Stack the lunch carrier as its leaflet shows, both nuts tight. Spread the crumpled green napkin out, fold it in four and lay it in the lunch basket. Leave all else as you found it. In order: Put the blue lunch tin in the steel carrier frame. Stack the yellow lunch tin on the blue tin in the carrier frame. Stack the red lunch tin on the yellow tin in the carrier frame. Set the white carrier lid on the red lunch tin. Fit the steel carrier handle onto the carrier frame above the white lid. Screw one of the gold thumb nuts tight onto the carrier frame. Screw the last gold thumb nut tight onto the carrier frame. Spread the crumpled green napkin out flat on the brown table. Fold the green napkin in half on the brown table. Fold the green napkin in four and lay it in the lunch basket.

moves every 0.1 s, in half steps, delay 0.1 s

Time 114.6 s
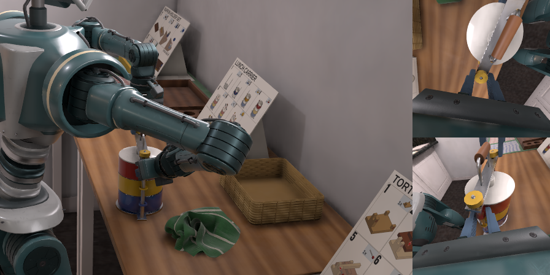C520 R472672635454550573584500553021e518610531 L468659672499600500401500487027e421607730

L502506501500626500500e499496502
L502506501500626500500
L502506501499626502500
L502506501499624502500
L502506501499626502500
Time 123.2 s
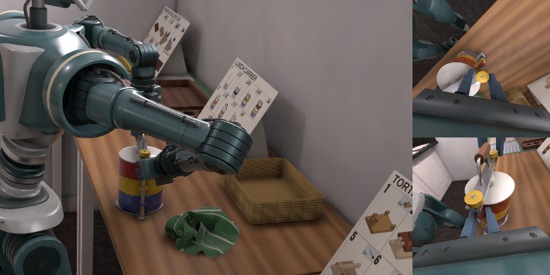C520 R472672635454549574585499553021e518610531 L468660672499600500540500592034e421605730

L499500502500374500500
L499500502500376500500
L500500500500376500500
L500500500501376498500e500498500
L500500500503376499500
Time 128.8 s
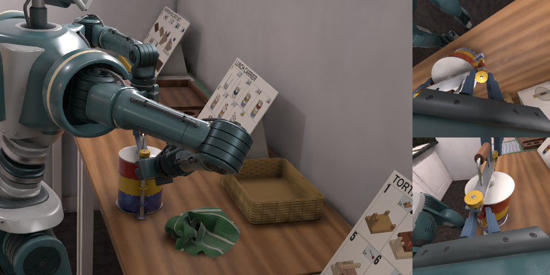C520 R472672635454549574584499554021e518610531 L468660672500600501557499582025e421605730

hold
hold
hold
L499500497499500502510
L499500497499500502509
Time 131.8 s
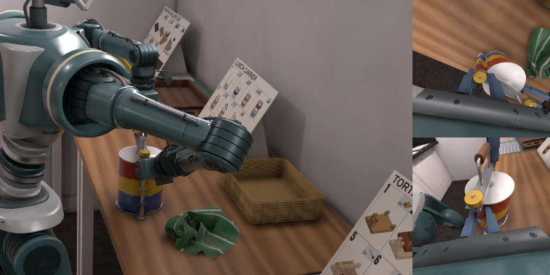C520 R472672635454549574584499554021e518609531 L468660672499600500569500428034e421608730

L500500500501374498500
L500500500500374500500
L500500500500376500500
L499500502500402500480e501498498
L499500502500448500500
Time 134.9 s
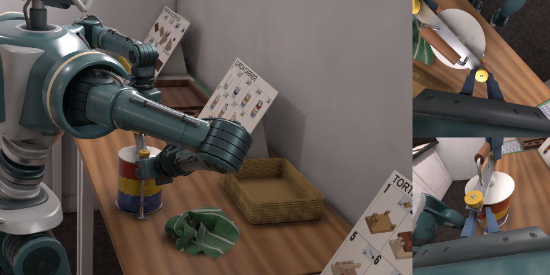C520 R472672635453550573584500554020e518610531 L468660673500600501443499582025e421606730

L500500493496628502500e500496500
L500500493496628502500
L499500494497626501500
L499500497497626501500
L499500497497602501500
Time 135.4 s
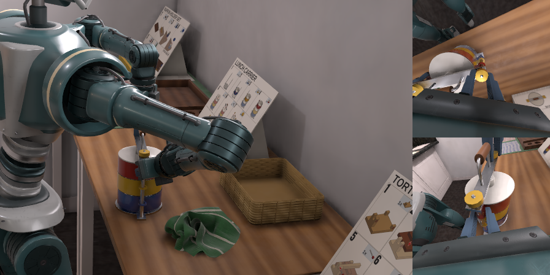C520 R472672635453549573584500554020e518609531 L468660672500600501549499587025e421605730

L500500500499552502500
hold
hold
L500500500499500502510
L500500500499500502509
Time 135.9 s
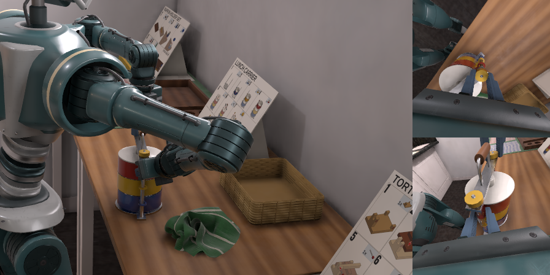C520 R472672635453549573584500554020e518609531 L468660672500600501568500574029e421605730

hold
hold
L499500502500492500500
L499500502500450500500e499494502
L502500501501406498500
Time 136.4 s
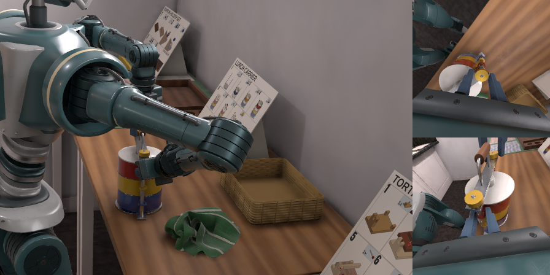C520 R472672635453549573584500554020e518609531 L468660672499600500558500582034e421605730

L502498501501380498500
L500498500500376500500
L499500502500376500500
L499502502501374498500e500498500
L500502500501374498500
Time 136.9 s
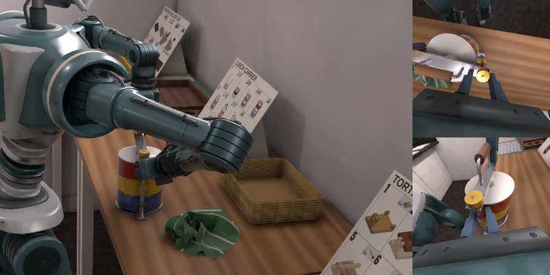C520 R472672635453549573584500554020e518610531 L468660672500600500455499589034e421606730

L500500500500376500500
L500498500500378500500
L500500500501376498500
L500502500501374498500
L500502500500374500500e500498500
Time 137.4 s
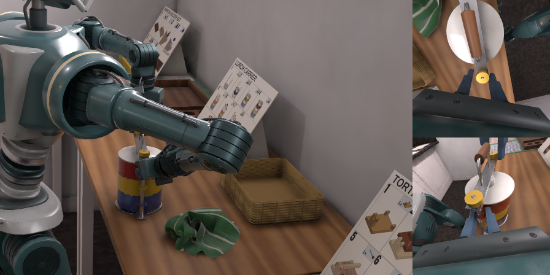C520 R472672635453549573584500554020e518610531 L468660672500600500400500499034e421607730

L500500500500376500500
L500500500500374500500
L499500502500376500500
L501500503501376498500
L501500503501374498500
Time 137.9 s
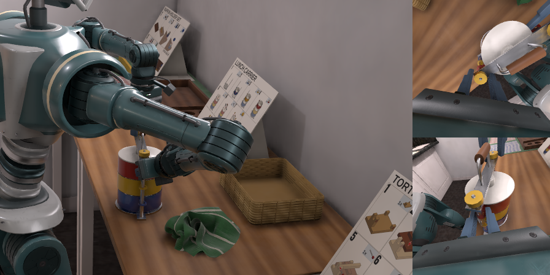C520 R472672635453549573584500554020e518609531 L468660672500600500456500410034e421607730

L500500500500376500500
L500500500500376500500e499500502
L500500500500374500500
L499500502500374500500
L499502502500374500500
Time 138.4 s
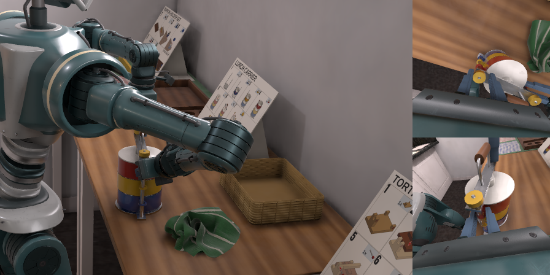C520 R472672635453549573584500554020e518609531 L468660672500600500561500420034e421608730

L500502500500374500500e500502500
L500500500501376498500
L500498500501378498500
L501500498500384500480
L500500500500424500500
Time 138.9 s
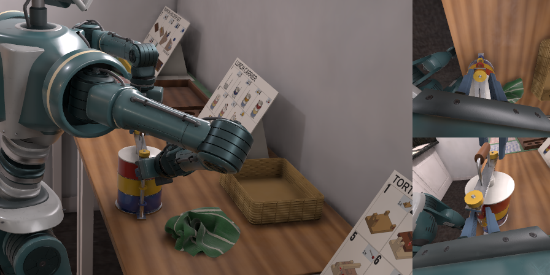C520 R472672635453549573584500554020e518609531 L468660672499600500598501517030e421610730

hold
hold
L502500501500508500500
L502500501500546500500
L502500501500590500500e498492503
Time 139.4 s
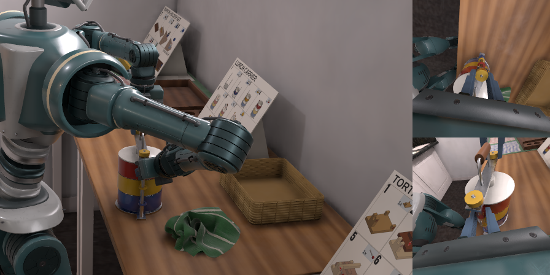C520 R472672635454549574584499554020e518609531 L467660671499600500598501519025e421610730

L503500502500614500500
L503500502498620499500
L504500501497618501500
L504500501499620502500
L506500499500620500500e502492501
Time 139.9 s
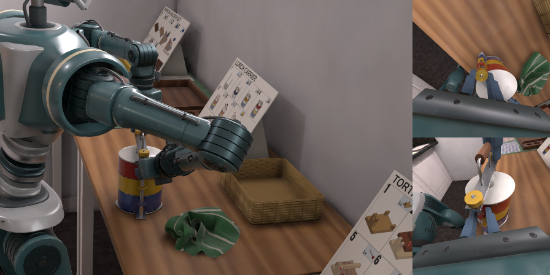C520 R472672635454549574585500553021e518609532 L467660672499600500567501426025e421609730

L504502498498620499500
L505502496497620501500
L504502493497620501500
L504502493497620501500e503492499
L503502492497622501500
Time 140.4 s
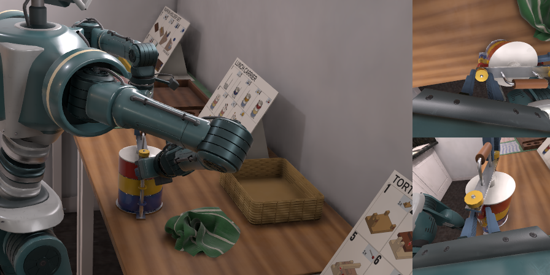C520 R472672635454549574585500553021e518609531 L467660673499600501470501405025e421607730

L504502491497620501500
L502502489497622501500
L503502488497622501500
L503502488497620501500
L503502488496620502500e503496499
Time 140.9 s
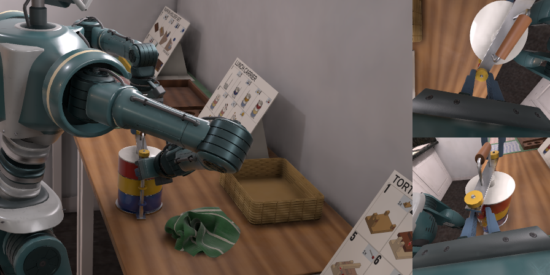C520 R472672635453550573584500554021e518609531 L467660673500600502402500478025e421607730

L503500488494622501500e504490498
L502500489496622502500
L501500488496614502500
L499500490496576502500
L500500493497534501500
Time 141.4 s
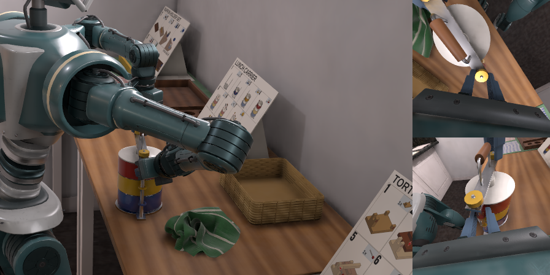C520 R472672635453549573584500554021e518610531 L468660672499600501423499564027e421606730

hold
hold
L503500495497548501500
L503500495497592501500
L502500497497612501500
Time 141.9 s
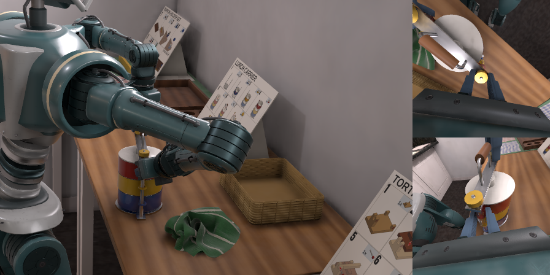C520 R472672635454549574584500554021e518610531 L467660672499600501448499585027e421606730

L504500498498606499500e501496498
L503500495498570499500
L502500494498530499500
L502500494
hold
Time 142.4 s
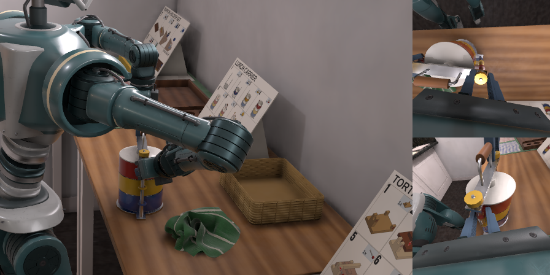C520 R472672635454549574585500553021e518609531 L467660673499600501494499600027e421605730

L502500494497510501500
L502500494497542501500
L502500494498578499500
L503500492498600499500
L501500491498596499500e499496502
L502500494498564499500e499494502
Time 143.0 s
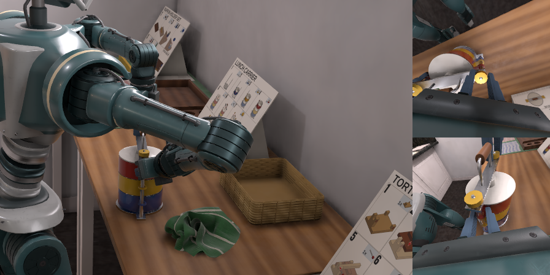C520 R472672635453549573584500554021e518609531 L468660672500600501545499589026e421605730

hold
hold
hold
R499502502498498499517 L499500497499504502510
hold
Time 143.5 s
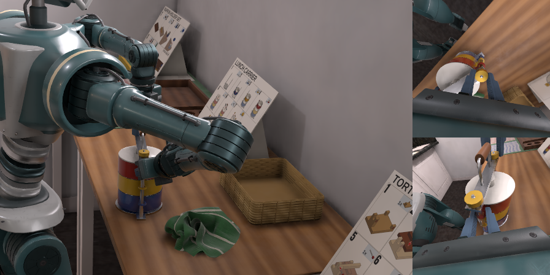C520 R472672635454550573584500554021e518609531 L468660672500600501560499580026e421605730

hold
R502502501500498500500
R506500499 L499496502
R514488483 L499472502
R526474465 L499444502
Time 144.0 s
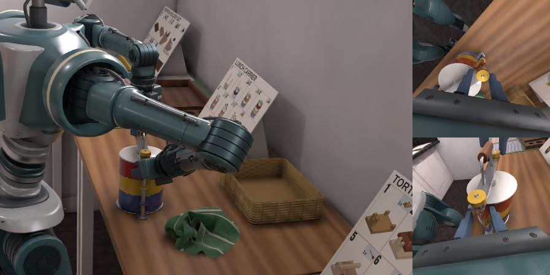C520 R473671634453550573584500555038e517609530 L468658672500600500561500579036e421604730

R539460442 L500416500
R547452433497500498500 L498406499
R548458443482500488500 L500422500
R543470457462498477500 L500448500
R549476463449500468500 L502468501
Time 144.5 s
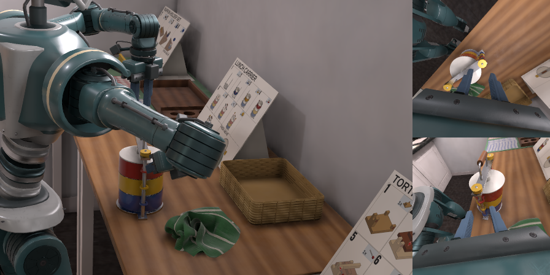C520 R484661620457562565583500556038e504604512 L468638672500600500561500579036e421594730

R561474459437502460500 L500484500
R571468456430502453500
R576462455427502451500
R571462459434502455500
R556466467445502463500e547454573
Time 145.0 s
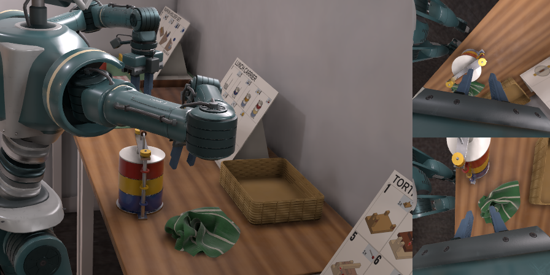C520 R501653608488598517584500555038e514597524 L468636672500600500561500579036e422593729

R536476476462500474500e529462553 L500500500e496492502
R518488488
R505496496493500496500
hold
hold
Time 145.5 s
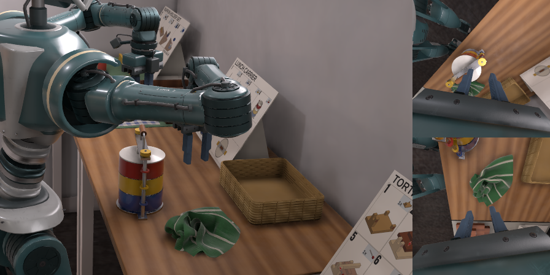C520 R505650605500600500584500555038e518592531 L468636672500600500561500579036e421592729

B501501497
B504504485
B510508468
R502502501 B515512451
B519514439
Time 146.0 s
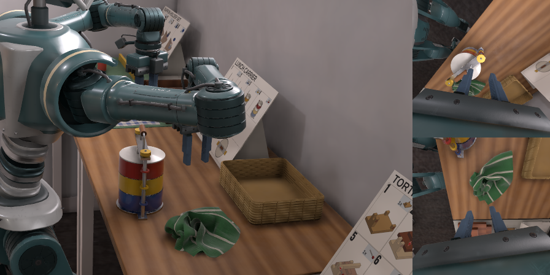C520 R506650602500600500588500548038e512592527 L474636671500600500567500574036e432592732

B521515435
B521515436
B517513447
B512509462
B506504481
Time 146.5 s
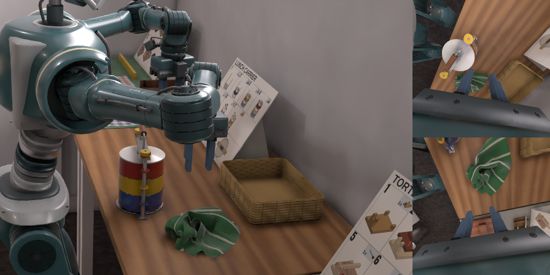C520 R507650593500600500596500529038e498592518 L489636667500600500581500559036e461592735

hold
hold
hold
hold
hold
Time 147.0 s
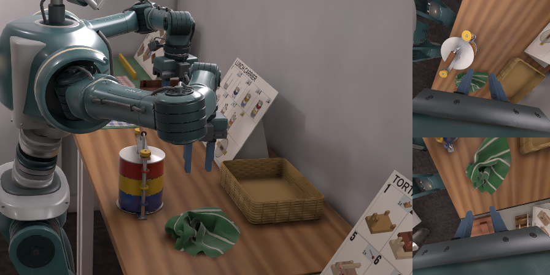C520 R507650592500600500596500528038e497592518 L490636667500600500581500558036e462592735

R511494502500474500500 L508510496500474500500
R522488507500446500500 L514520490500446500500
R532486510500424500500 L521528487500424500500
R537488510500414500500 L524532485500412500500
R538490511498408499500 L526534483501404498500e516504484
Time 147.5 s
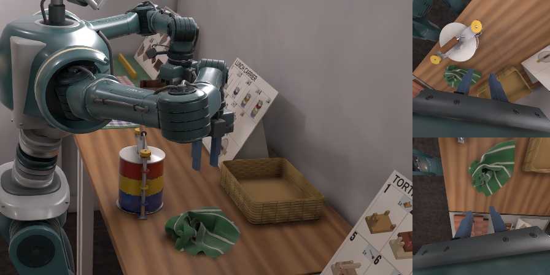C520 R513647594500600500572500569038e499592520 L494641664500600500544500590036e464594733

R540494512498408499500 L526534483501402498500e516504484
R538500511500410500500 L526534486499404497500e514504483
R532508510500408500500e513498513 L526536483498402499500e511508483
R523520506500408500500 L526536483500402500500
R516528506498408499500 L526534483500404500500
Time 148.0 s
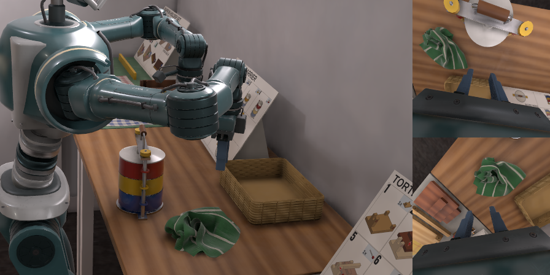C520 R521648597500600500499500600038e503591524 L500650660500600500460500592036e469595728

R509538501498408499500 L526536483500404500500
R504540501500406500500 L527534485501402498500
R502542501500408500500e503512499 L524534485501402498500e514512478
R502542501500410500500e503510502 L524534485501404498500e514510478
R500544500500408500500e503512502 L526534486498404499500e513514477
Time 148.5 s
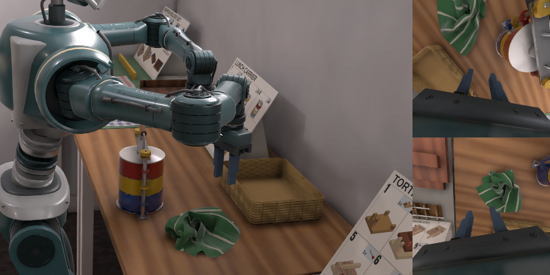C520 R523659597500600500426500567038e504595525 L507660656500600501404500529036e473599722

R502544501500408500500e503514502 L526534483498404499500e516520480
R502542501500408500500 L526534483500402500500e514520478
R502542501500408500500 L526536483500402500500e514518476
R501544498498408499500 L527536485500402500500
R500544500500408500500e506510506 L526534483500402500500
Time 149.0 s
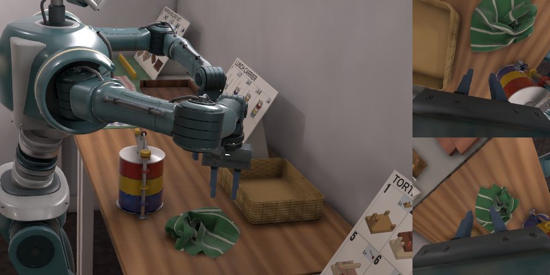C520 R523670597500600500400500492038e505600526 L514669652500600500416500446036e476604716

R502542501500410500500 L524534485501404498500
R503542499500410500500 L524534485501404498500
R500542500500410500500 L524536485500404500500
R502540501500416500500 L527532485498404499500
R502532501500432500500 L526532483499406497500
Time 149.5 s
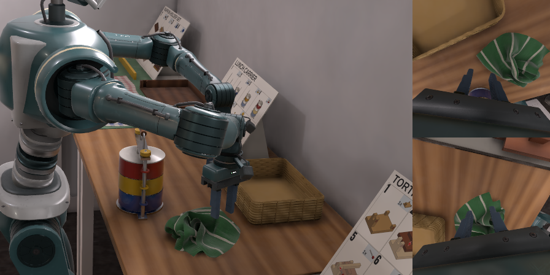C520 R523681597500600500437500423038e507603528 L520678649500600500487500401036e479610709

R500520500500454500500 L523530484501412498500e507520471
R501510498500476500500 L518524488500432500500e506514477
L512516493500454500500e504506486
R500500500500498500500e502496501 L506508499500478500500
L503502499
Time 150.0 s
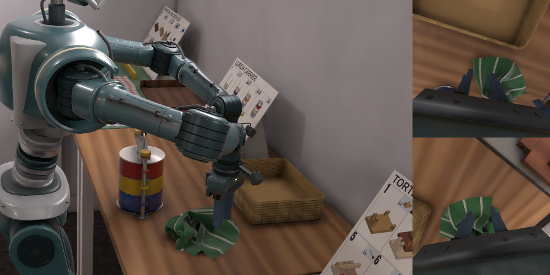C520 R523684597499600500455500411038e507603528 L524683646500600500539500408036e480614704

hold
L500500500500500500500
R500502500
L500500500
hold
hold
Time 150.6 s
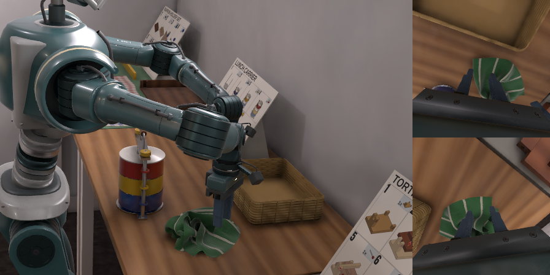C520 R523684597500600500455500411038e507603528 L525683646500600500539500408036e480614704

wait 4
R498526499500504500500 L501526498500504500500
R495552497500508500500 L504552498498508499500
R492572494500510500500 L504572498498510499500
R493576496501510498500 L506574499500510500500
R495566497499508497500 L504566498500508500500
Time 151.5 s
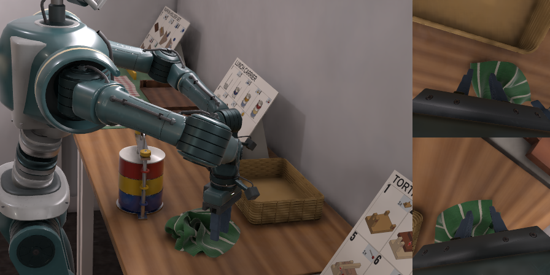C520 R522697596500600500450500414038e508609530 L525696646500600500534500406036e479621701

R497548498500506500500 L502550497
R498532499 L501534498
R498526499500500500489 L501526498500502500491
R500516500 L500514500500500500500
R500512500500498500490 L500506500500498500490
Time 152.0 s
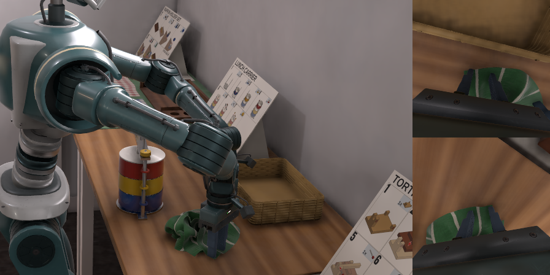C520 R521704596500600500448500415027e509612532 L525704645500600500531500405027e479626698

R500512500500498500490 L502506501500498500490
R500512500500498500490 L500506500500498500490
R499512497500496500491 L500506500500496500491
R499512497500496500493 L500506500500496500492
hold
